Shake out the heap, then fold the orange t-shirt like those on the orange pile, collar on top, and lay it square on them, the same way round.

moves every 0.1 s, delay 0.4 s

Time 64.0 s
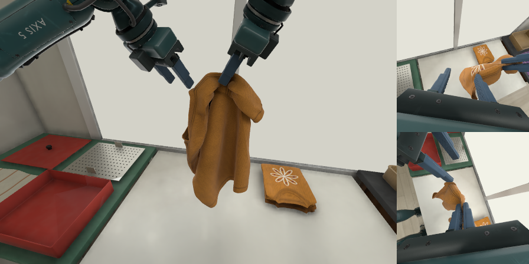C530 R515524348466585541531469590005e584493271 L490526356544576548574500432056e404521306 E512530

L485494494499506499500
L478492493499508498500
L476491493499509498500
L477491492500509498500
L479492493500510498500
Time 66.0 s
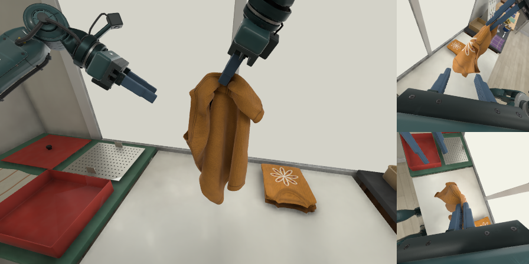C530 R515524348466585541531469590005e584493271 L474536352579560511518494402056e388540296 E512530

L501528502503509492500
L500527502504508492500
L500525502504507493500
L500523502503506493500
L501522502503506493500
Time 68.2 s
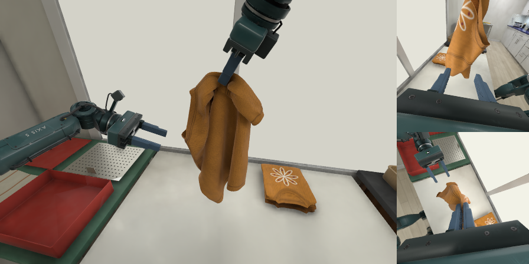C530 R515524347470586541547475585005e581490269 L476568353595531492489509401056e387559293 E512530

R500499496496516504500 L503502499501499498497
R500499496496517504500 L503503498501499498497
R500498496496517504500 L503502498501498497500
R500498496496517503500 L503502499501498497500
R500499496497517504500e490491492 L503503499501499498500
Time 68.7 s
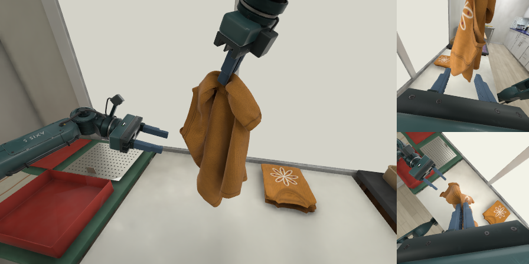C530 R515523345476588542571486569005e578486266 L477569353596528496493511401055e385560291 E512530

R500499496497517504500 L503502499501499498500
R501499496497516504500 L503502498501498498500
R501499496498515503500 L502502499501498498500
R500499496498515503500 L502502499501499498500
R499498497498514503500 L502502499501499498500
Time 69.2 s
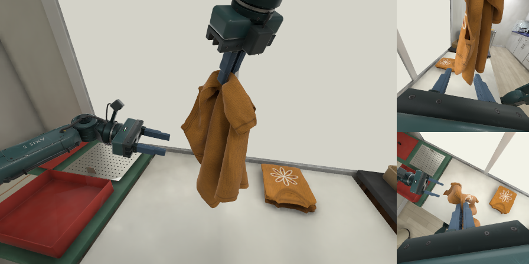C530 R515522343484589543590496543005e573482263 L479570352597524499496514401053e385561290 E512530

R500499497498512503500 L502502499501499498500
R501499497499511503500 L502502499501499498500
R501499498499510503500
L501501500500499499500
R500500500500502500500
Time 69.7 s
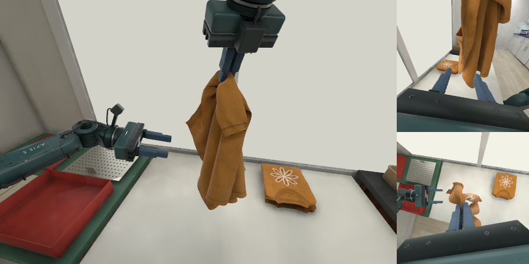C530 R515522341490590543599503517005e569479260 L480571352598520502499516401053e384562288 E512530

L500500500
hold
hold
hold
hold
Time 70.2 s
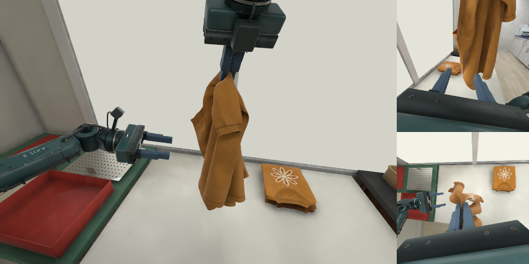C530 R515521340492590543600506505005e568478259 L481572351598518504501516401053e384563288 E512530

hold
hold
hold
hold
hold
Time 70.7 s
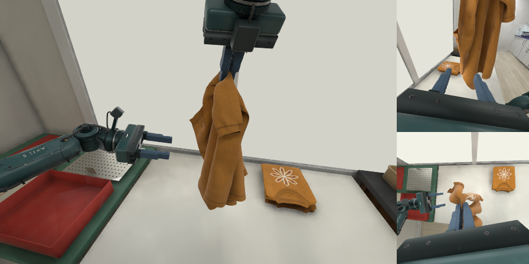C530 R515521340492590543600506505005e568478259 L481572351598518504501516401053e384563288 E512530

hold
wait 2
L507501502499502500497
L513503503497504499494
R500500500 L518504505495506498500
L520505505494507497497e519507519
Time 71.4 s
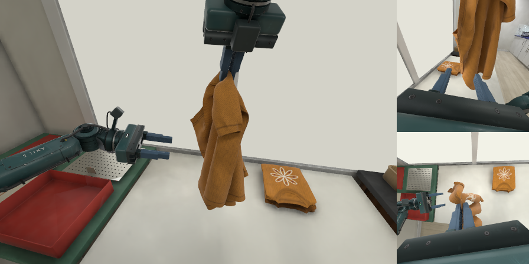C530 R515521340492590543600506506005e568478259 L481572351598518504501516401053e384563288 E512530

L521505505495506497500
L521504504495506497500
L520503502496505498500
L519502501497504498500
L517501499498503498500
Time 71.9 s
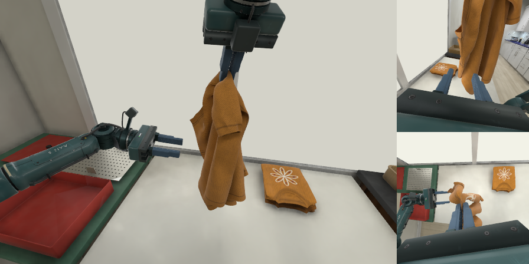C530 R515521340492590543600506505005e568478259 L490574354599514492491508401044e393567297 E512530

L516500497499502498497
L515500497
L515500496500501499500
L514499496500501499500
L514498497500501499500
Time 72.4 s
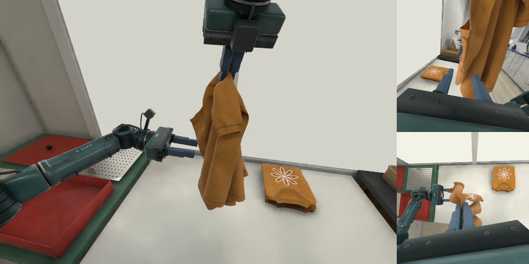C530 R515521340492590543600506506005e568478259 L500575354598509484483503401042e401571302 E512530

L512499498
R500500500 L509500498500501499500
L505499499
L502499500
L500500500
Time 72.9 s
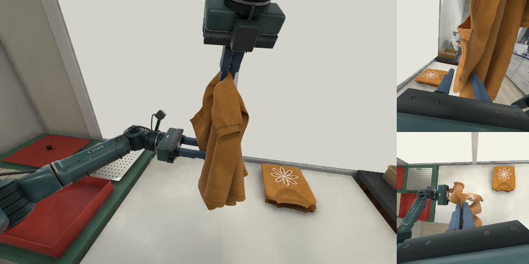C530 R515521340492590543600506506005e568478259 L508574352598507482482503402041e405572305 E512530

hold
hold
hold
hold
hold
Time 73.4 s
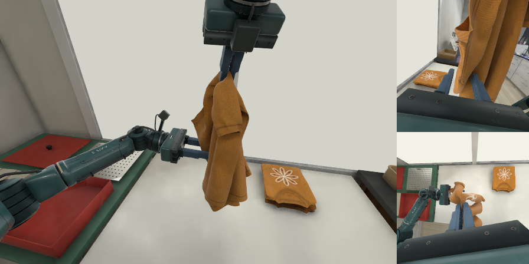C530 R515521340492590543600506506005e568478259 L509574352598507481481503402041e406573305 E512530

hold
hold
hold
hold
hold
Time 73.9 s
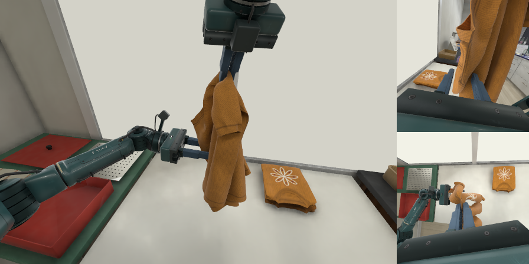C530 R515521340492590543600506506005e568478259 L509574352598507481481503402041e406573305 E512530

hold
hold
hold
hold
L500500500500500500460
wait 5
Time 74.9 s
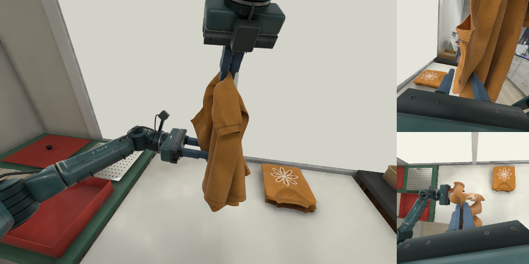C530 R515521340492590543600506506005e568478259 L509574352598507481481503402030e406573305 E512530

hold
hold
hold
hold
hold
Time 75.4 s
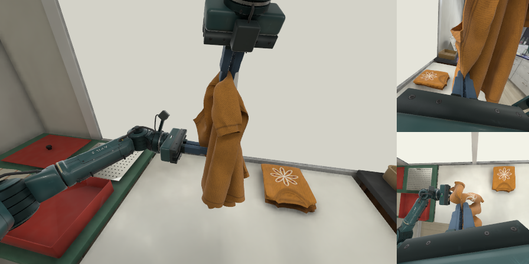C530 R515521340492590543600506506005e568478259 L509574352598507481481503402003e406573305 E512530

hold
hold
hold
hold
hold
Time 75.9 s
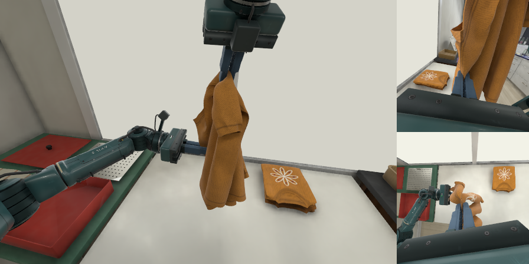C530 R515521340492590543600506506005e568478259 L509574352598507481481503402003e406573305 E512530

R501501500500497499500 L495494501501499504500
R503501501501493497500 L490488501503498507500
R504501501501491497500 L486484501504498509500
R504502501501490496500 L485483501504498510500
R504502502501490496500 L484481502505498512500
